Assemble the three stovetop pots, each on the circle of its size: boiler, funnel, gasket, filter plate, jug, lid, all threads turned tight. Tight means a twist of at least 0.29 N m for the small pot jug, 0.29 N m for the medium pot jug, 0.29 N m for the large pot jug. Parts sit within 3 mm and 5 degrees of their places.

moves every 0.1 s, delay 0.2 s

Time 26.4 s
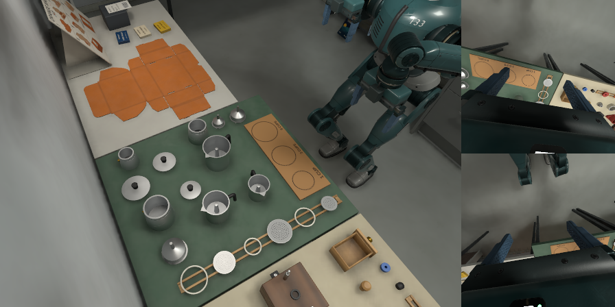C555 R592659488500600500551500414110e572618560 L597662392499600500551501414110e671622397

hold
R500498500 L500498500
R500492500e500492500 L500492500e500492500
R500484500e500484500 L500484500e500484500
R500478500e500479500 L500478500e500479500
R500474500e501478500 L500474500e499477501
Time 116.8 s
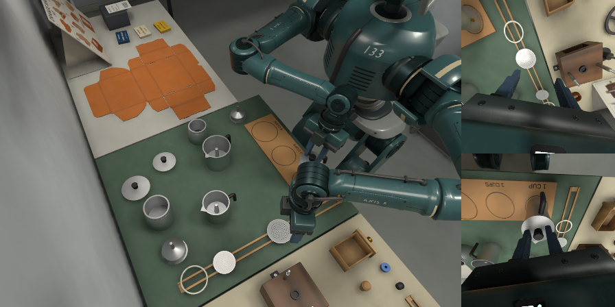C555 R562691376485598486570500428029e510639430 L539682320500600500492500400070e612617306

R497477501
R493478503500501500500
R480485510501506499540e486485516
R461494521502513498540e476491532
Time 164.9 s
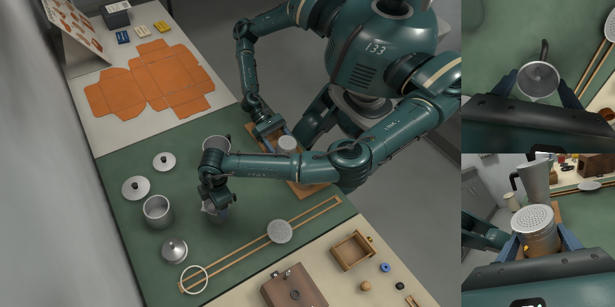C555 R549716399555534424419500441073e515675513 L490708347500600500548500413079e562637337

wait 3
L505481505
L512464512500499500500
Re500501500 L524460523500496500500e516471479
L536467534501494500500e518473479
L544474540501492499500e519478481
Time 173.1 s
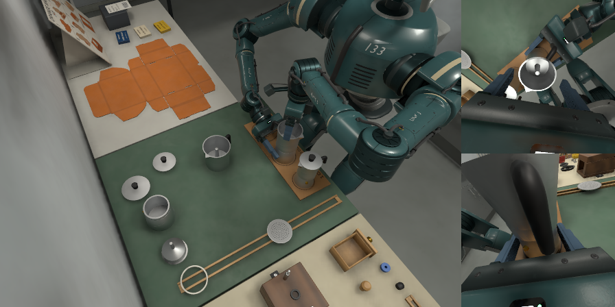C555 R549716399555534424419500441073e515675513 L547684401499600501517499599094e569617330

L500500500500447499500
L500500500500448500500
L500500500499447500500
L500500500500447500500
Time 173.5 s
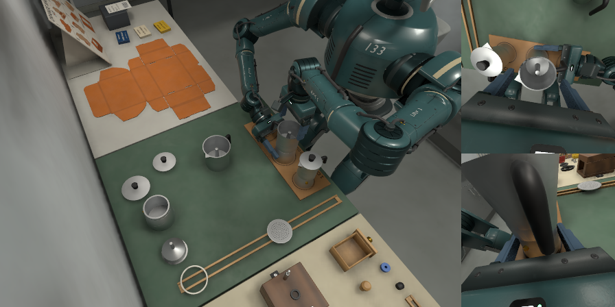C555 R549716399555534424419500441073e515675513 L547684402499600500441499580094e568614331

L500500500500447500500e500493502
L500500500500447500500
L499500500500447499500
L500500500500447499500e500493503
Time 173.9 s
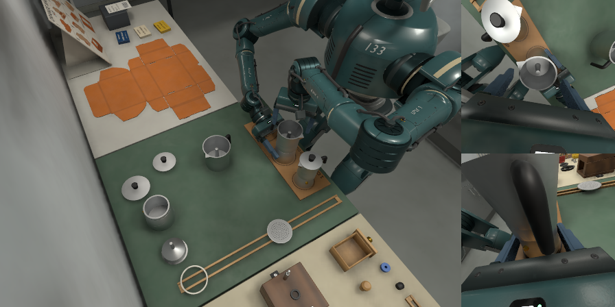C555 R549716399555534424419500441073e515675513 L547684402499600499401499514094e568612332

L500500500500447500500
L500500500500447500500
L500500499500447500500e501493502
L500500499500447500500
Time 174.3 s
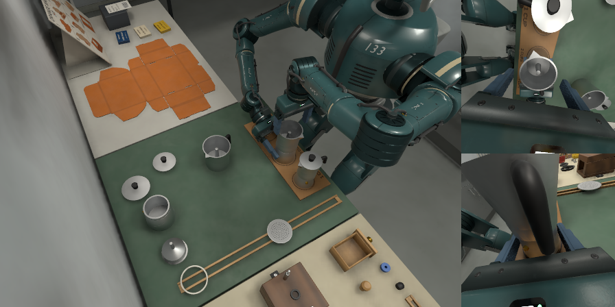C555 R549716399555534424419500441073e515675513 L547684402500600499421499439094e568610333

L500500500500447500500
L500502500500451500500e501493502
L500509500500469500500
L500516500
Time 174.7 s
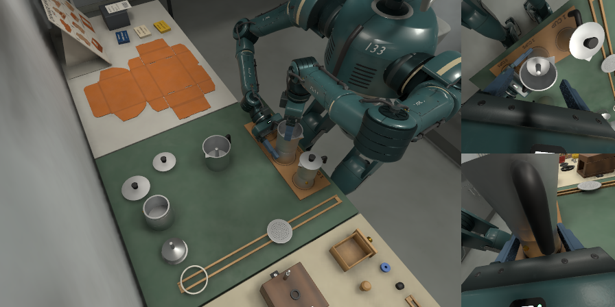C555 R549716399555534424419500441073e515675513 L547684401501600499480499402094e569607333

L500515499
L500509500500500500478
L500504500500500500500
L500501500
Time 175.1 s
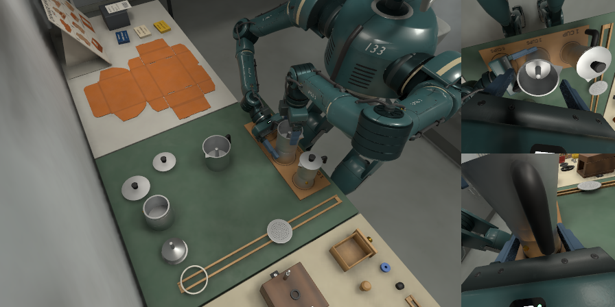C555 R549716399555534424419500441073e515675513 L547689401501600499507499400094e567609334

hold
hold
hold
L500500500500504500492
L500500500500523500500
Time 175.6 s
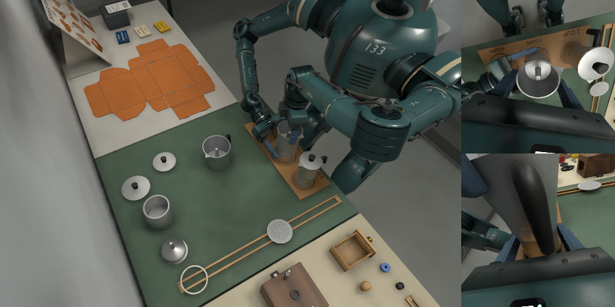C555 R549716399555534424419500441073e515675513 L547690401501600499507499400079e567609334

L500500500500543500500e500503498
L500500500500552500500
L500500500500553500500
L500500500500554500500e500504498
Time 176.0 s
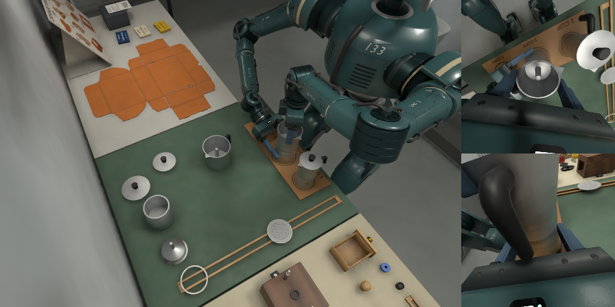C555 R549716399555534424419500441073e515675513 L547690401501600499465499406079e567611334

L500500500500553500500
L500500500500553500500
L500500500500553500500e501501497
L499500500500554500500
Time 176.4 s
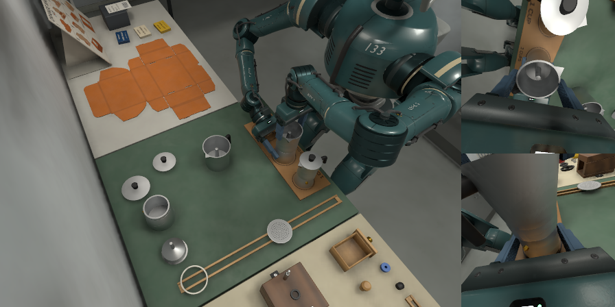C555 R549716399555534424419500441073e515675513 L547690401500600499408499460079e567613333

L499500500500554500500
L499500500500554500500
L499500500501553500500e501502498
L499500500501553501500
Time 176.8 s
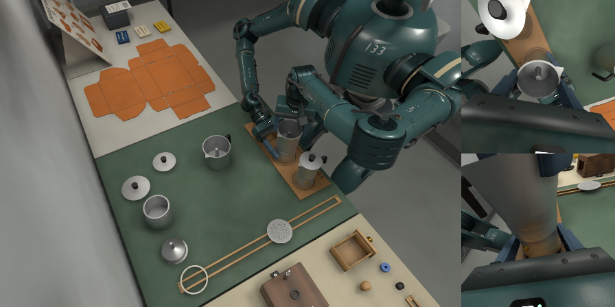C555 R549716399555534424419500441073e515675513 L547690401500600499408500539079e567615332

L500500500501553501500
L500500500500554501500
L499500500500554500500e501502498
L499500500500554500500
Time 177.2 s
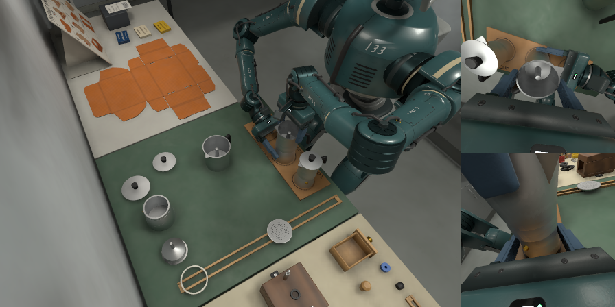C555 R549716399555534424419500441073e515675513 L547690401499600500464500593079e567616331

L499500500501554500500
L500500501501554501500e501502498
L500500501501550501500
L500500501500531500500
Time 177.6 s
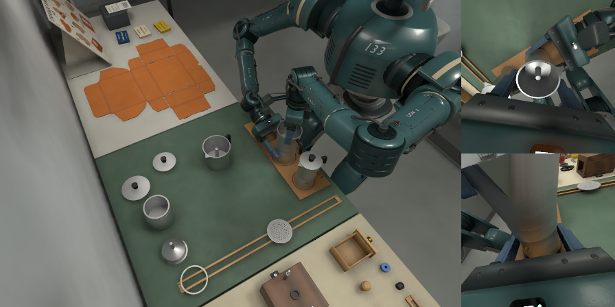C555 R549716399555534424419500441073e515675513 L547690401500600501543500590079e568617331

L499500500500511500500
L500500500
hold
L500500500500500500515
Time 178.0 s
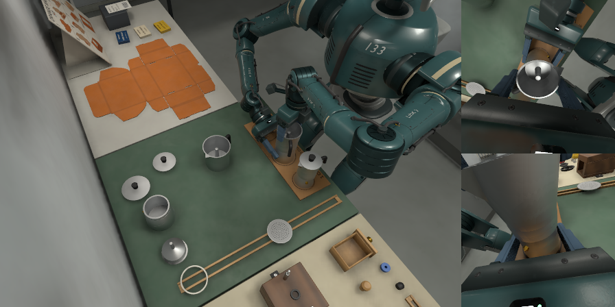C555 R549716399555534424419500441073e515675513 L547690401500600501573500568079e568618331

hold
hold
hold
L500498500
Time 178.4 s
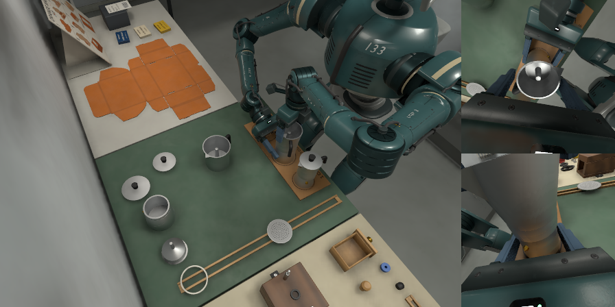C555 R549716399555534424419500441073e515675513 L547690401500600501573500568094e568618331

L500488500
L500480500500497500500
L500485500500478500500e503488500
L500495500500458500500e502490501
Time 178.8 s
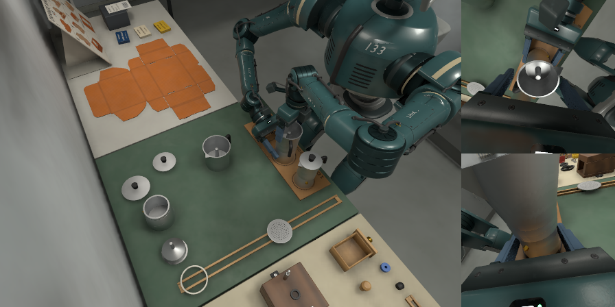C555 R549716399555534424419500441073e515675513 L547688401500600501573500568094e568616331

L500500500500448500500e501492501
L500500500500447500500
L500500500500447500500
L500500500500448500500e500493502
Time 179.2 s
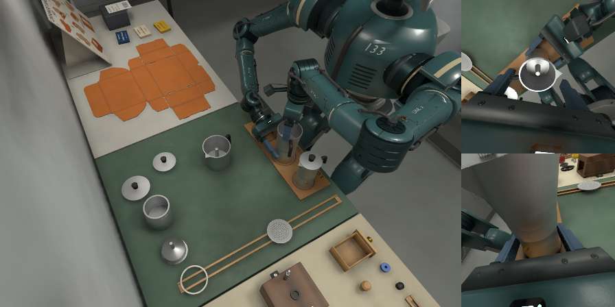C555 R549716399555534424419500441073e515675513 L547684401499600500519500598094e569612331

L500500500500447500500
L500500500500446500500
L500500500500447499500e500492503
L500500499500447499500
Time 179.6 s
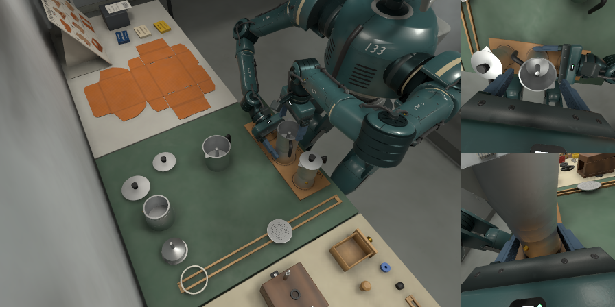C555 R549716399555534424419500441073e515675513 L547684401498600500452500588094e569610332

L500500499500447500500
L500500500500447500500e501491503
L500500500500447500500
L500500500500447500500
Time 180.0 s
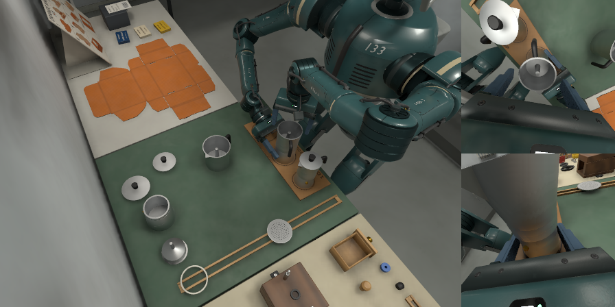C555 R549716399555534424419500441073e515675513 L547684401499600499404500526094e569607333

L501500500500447500500e501491504
L501500500500447500500
L500500500500447500500e501489505
L500500500500446499500
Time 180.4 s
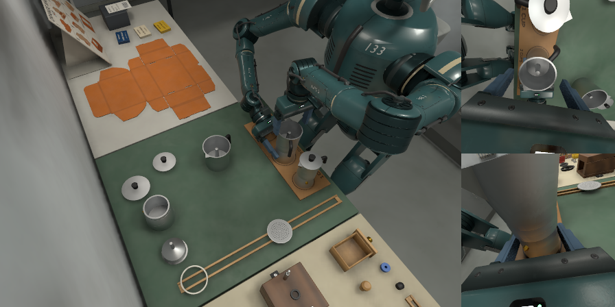C555 R549716399555534424419500441073e515675513 L547684401500600499419499441094e569602336

L500499500500447499500
L500500500500447500500e503489505
L500500500500447500500
L500500501500447500500
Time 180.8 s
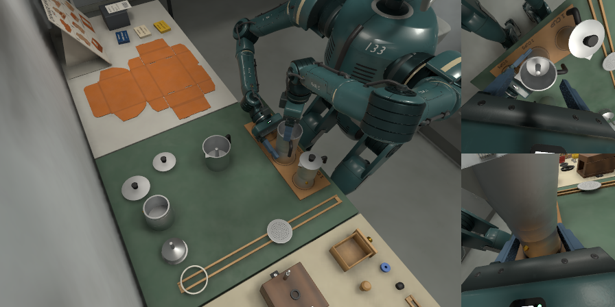C555 R549716399555534424419500441073e515675513 L547684401501600499486500401094e570598338

L500500500500447500500e503487507
L500500500500447500500
L500500500500447500500e503485509
L500501500500451500500
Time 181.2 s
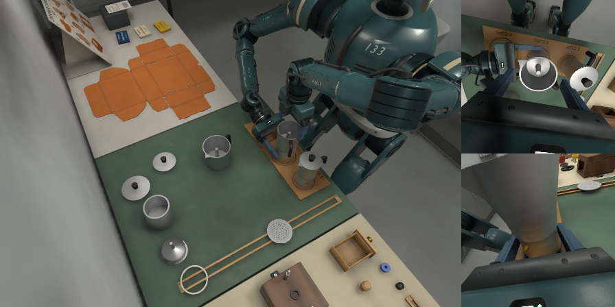C555 R549716399555534424419500441073e515675513 L547684401501600500561499421094e571592341

L500509500500470500500
L500517500500489500500
L500514500
L500508500500500500479
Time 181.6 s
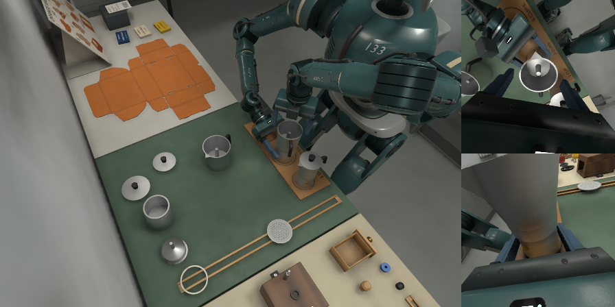C555 R549716399555534424419500441073e515675513 L547687401501600501594500467094e570590344

hold
L500501500
hold
hold
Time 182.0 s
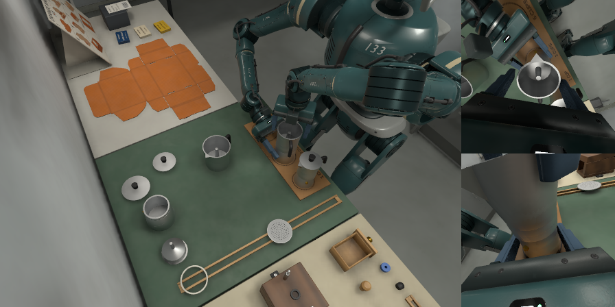C555 R549716399555534424419500441073e515675513 L547690401501600501594499467081e569591344

hold
L500500500500504500500
L500500500500522500490e500504497
L500500500500541500500
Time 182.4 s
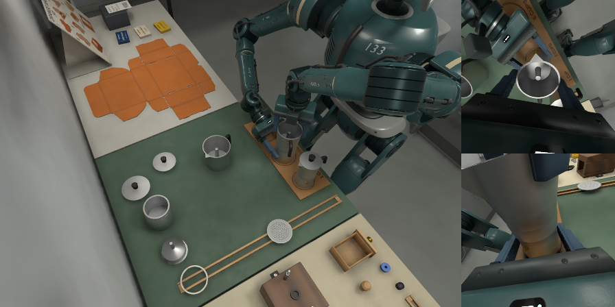C555 R549716399555534424419500441073e515675513 L547690401501600501594499467079e569591344

L500501500500550500500e498511492
L500501500500552500500
L500501500500553500500
L500501500500553500500e498510494
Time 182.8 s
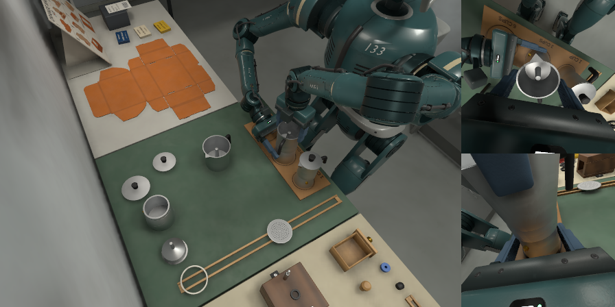C555 R549716399555534424419500441073e515675513 L547690401501600500550499414079e568596341

L500501500500553500500
L500501500500553500500
L500501500500553500500e499508496
L499501500500553500500
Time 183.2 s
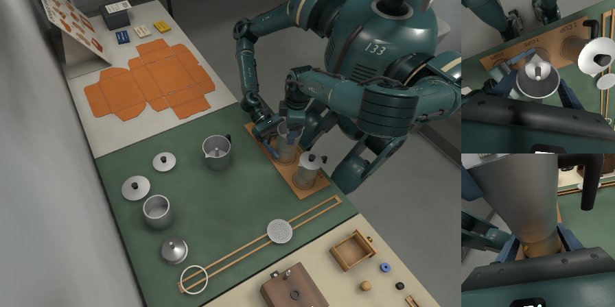C555 R549716399555534424419500441073e515675513 L547690401501600499474499403079e568601339

L499501500500553500500
L499501500500552500500e499506496
L500501500500552500500
L500501500500552500500
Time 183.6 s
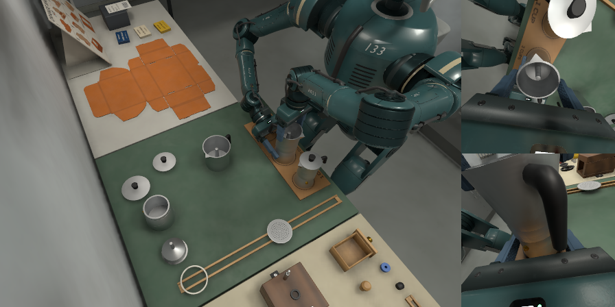C555 R549716399555534424419500441073e515675513 L547690401500600499413500451079e567604337

L499501500500553500500e500506496
L499501500500552500500
L499501500500553500500e500506497
L499501500501553500500
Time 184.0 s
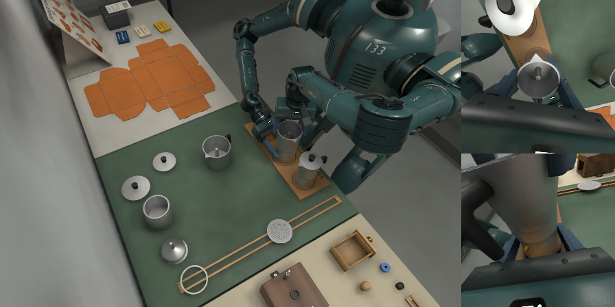C555 R549716399555534424419500441073e515675513 L547691401500600499404500527079e567607336

L500501500501553500500e501504497
L500501500500552501500
L499501500500552501500
L499500500500549500500
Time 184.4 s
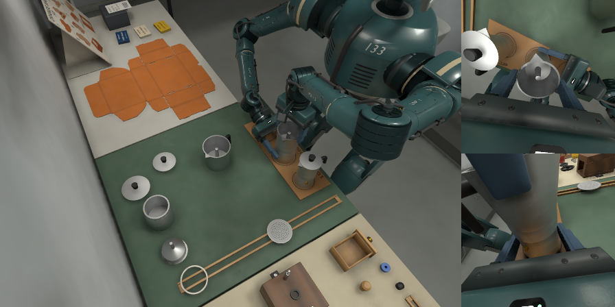C555 R549716399555534424419500441073e515675513 L547691401499600500452500588079e567609334

L499500501501532500500
hold
L501500500500504500500
hold
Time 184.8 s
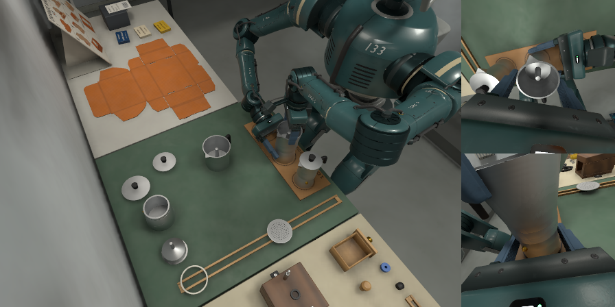C555 R549716399554534423418500442073e515675514 L546691401499600501495499600079e567611333

hold
L500500499500500500500
L500500499500498500512e500498502
Le500497502
hold
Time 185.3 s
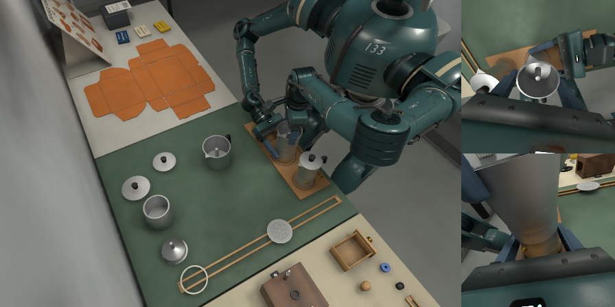C555 R549716399555534423419500442073e515675514 L547691401499600500495499600079e567611333

hold
hold
hold
hold
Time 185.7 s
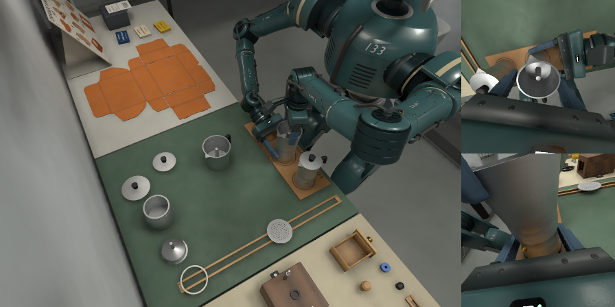C555 R549716399555534424419500441073e515675513 L547691401499600500494500600090e568610333

hold
hold
R501500500
hold
R502500499
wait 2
R501500499500500500525
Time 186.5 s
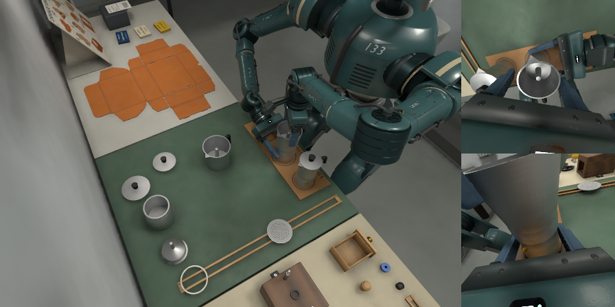C555 R549716399555534424419500441073e515675513 L547691401499600500494500600091e568610333

hold
hold
hold
hold
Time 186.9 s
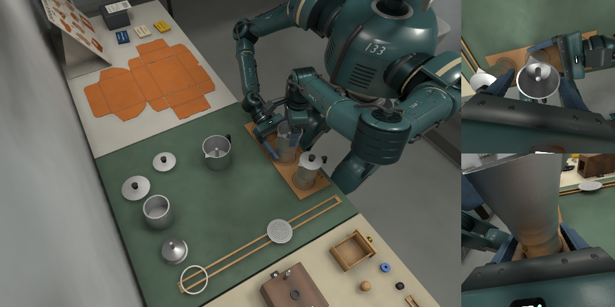C555 R549716399555534424419500441089e515675513 L547691401499600500494500600091e568610333

hold
R497498502 L500499500
R488492516 L500489500
R477484530 L500479500
R471474531500499502500 L501478498
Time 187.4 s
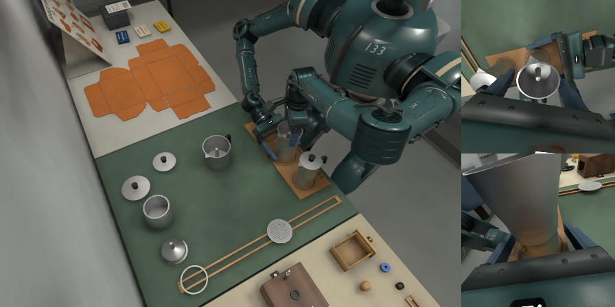C555 R548715400555534424419500441098e515674516 L547690401499600500494499600091e568609333

R468467524501498506460 L502483494500497500479
R458470517503497516460 L503488490500484500500
R449480513504495525460 L503490488500470500500e513488493
R440490511506492530460 L504491486500460499500e515486492
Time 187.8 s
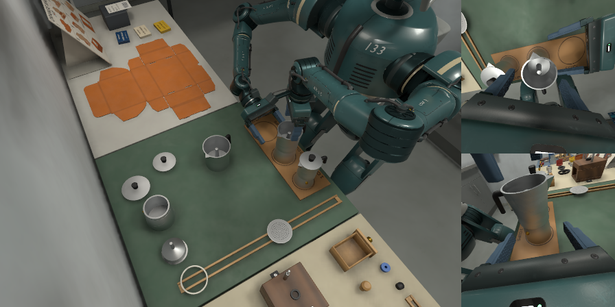C555 R537705411554537425420497440093e515664525 L547682400499600500492500600091e571606331

R434496510507490532460 L505491483500454499500e517487491
R432499507508488531500 L506492481500452499500e518488490
R432501504510487530500 L506493481500452500500e519489491
R431502498511486530500 L505494481500451500500e520489491
